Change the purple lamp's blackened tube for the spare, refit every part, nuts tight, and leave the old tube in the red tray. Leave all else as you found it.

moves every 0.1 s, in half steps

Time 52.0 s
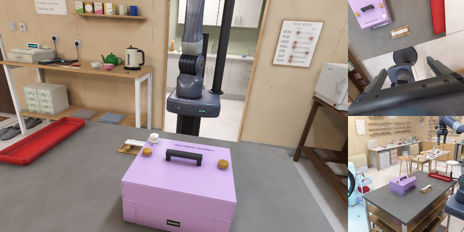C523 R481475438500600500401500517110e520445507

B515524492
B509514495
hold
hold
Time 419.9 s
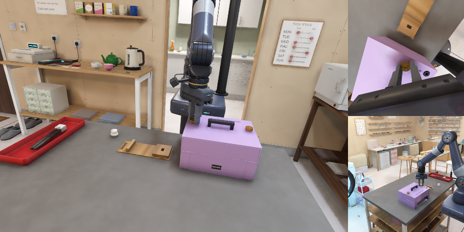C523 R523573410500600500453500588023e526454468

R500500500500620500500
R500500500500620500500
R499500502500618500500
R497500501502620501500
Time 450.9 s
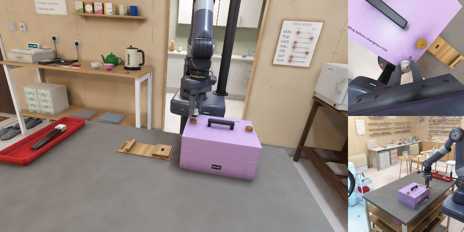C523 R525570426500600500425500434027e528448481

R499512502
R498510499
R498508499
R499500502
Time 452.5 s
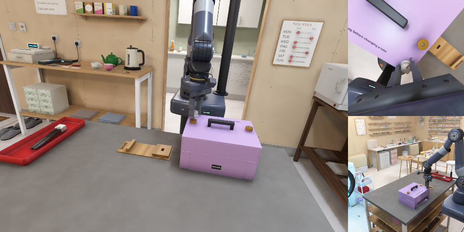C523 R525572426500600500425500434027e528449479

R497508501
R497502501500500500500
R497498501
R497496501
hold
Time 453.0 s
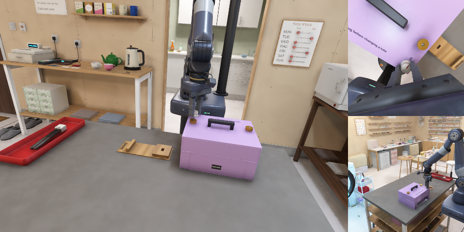C523 R525572426500600500425500434027e527449480

hold
hold
hold
R499500502500500500500
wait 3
R499500502500500500513
hold
hold
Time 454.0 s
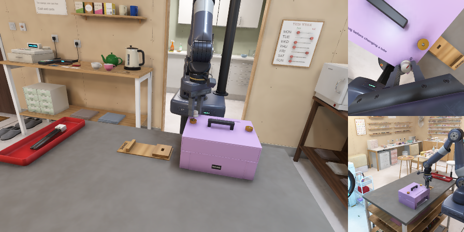C523 R525572426500600500425501434032e527449480

hold
hold
hold
R498476499
R499454497
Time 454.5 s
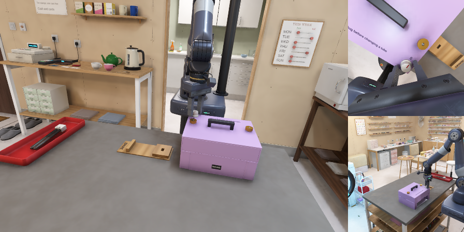C523 R525571426500600500425501434040e528448481

R506446492497492501503
R514452485500484500500
R525466472500476500500
R533480461500468500500
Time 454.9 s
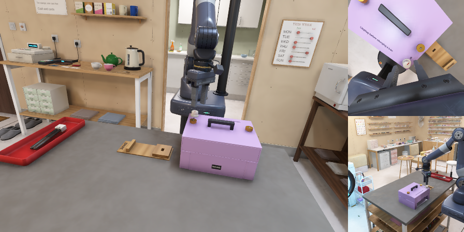C523 R528561423500600500432500426043e529447486

R538488456500464500500
R538492456500464500500
R537494458500464500500
R537496458501464498500
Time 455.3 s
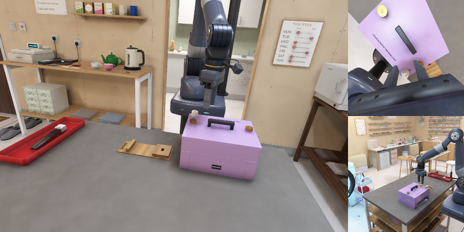C523 R536559413500600500455500411043e531449480

R539496459501464498500
R536496460498466499500
R528494467498472499500
R521492477500480500500
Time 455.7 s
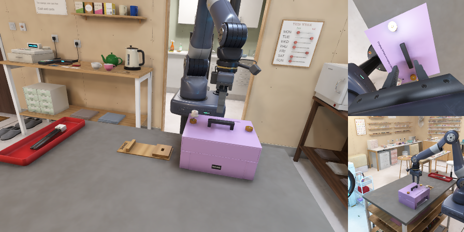C523 R544558404500600500478500402043e534451473

R509494491500490500500
hold
hold
hold
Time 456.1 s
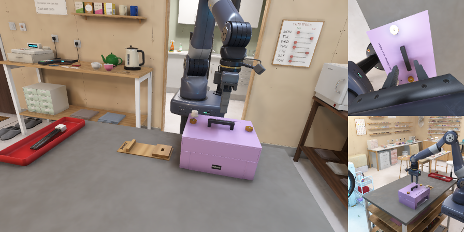C523 R546557403500600500482500402043e534452472

hold
R500518500
R500538500
R499552502
R498558504
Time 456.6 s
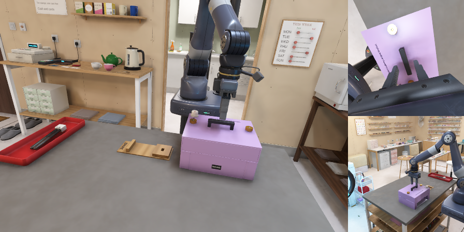C523 R546564403500600500482500402043e535454468

R499548502
R499534502
R499516502
hold
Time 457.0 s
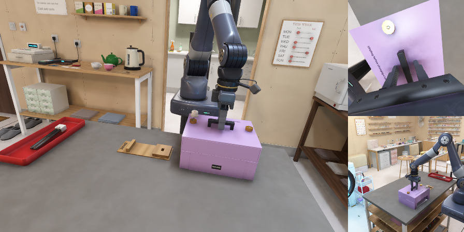C523 R546572403500600500482500402043e536456464

hold
R497498501500500500463
hold
hold
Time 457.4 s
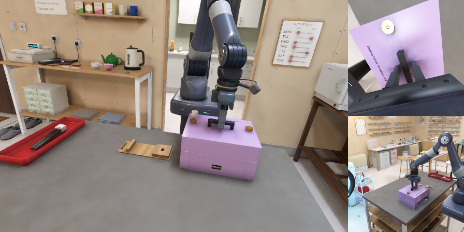C523 R546572403500600500482500402029e536456464

hold
hold
R499498502
hold
hold
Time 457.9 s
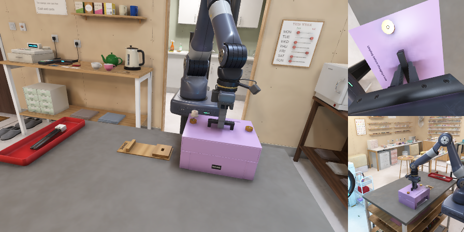C523 R546572403500600500482500402016e536456464

R499484502
R496468498
R488454485
R476446463
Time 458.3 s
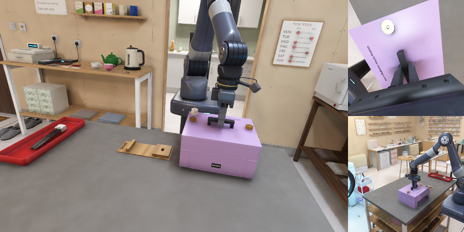C523 R545569402500600502482502402016e535456464

R462452443
R453448429
R449456425
R449468425
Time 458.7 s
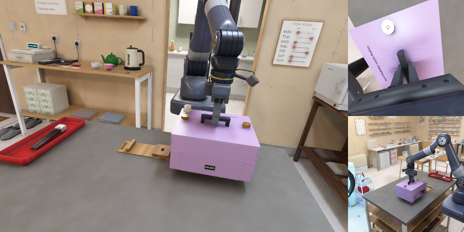C523 R536562388500600502483502402016e531459459

R449482425
R449484423
R449484423
R449486425
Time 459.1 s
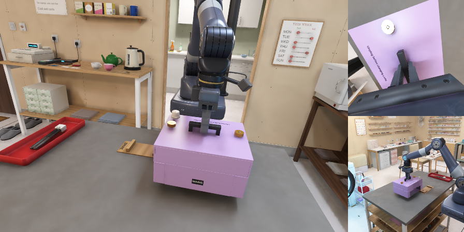C523 R525562371500600502483502402016e527467447

R449490425
R452494426
R456500433
R462506443
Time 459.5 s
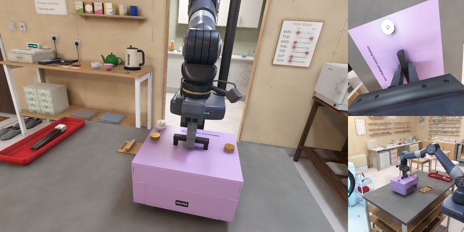C523 R515565355500600502483502402016e522480435

R476508463
R488506483
R497494496
R499484502
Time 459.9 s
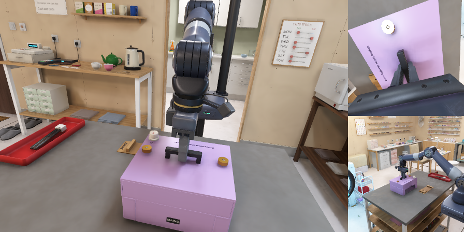C523 R511570350500600501482501402016e520487431

hold
hold
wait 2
R501480503
hold
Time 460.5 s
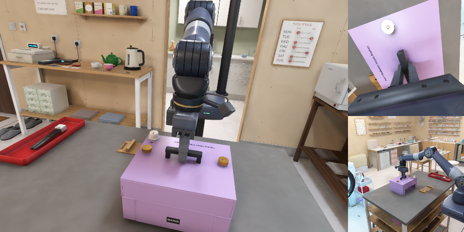C523 R512570350500600501482501402016e520487431

hold
hold
R498488504
R498494504
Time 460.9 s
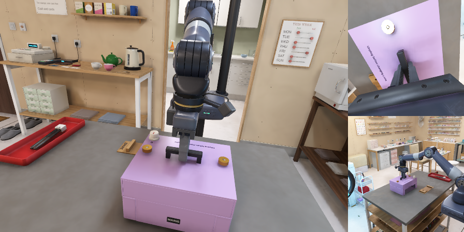C523 R512570350500600500482500402016e520486431

R498496504
R499494502
R499494502
R499498502
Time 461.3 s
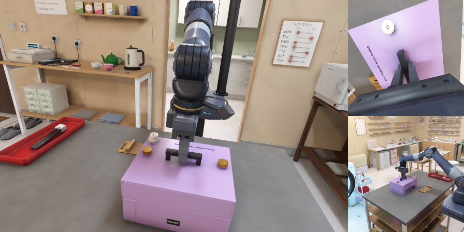C523 R512572350500600500482500402016e520487430

R500498500498500499500
hold
hold
R499484502
hold
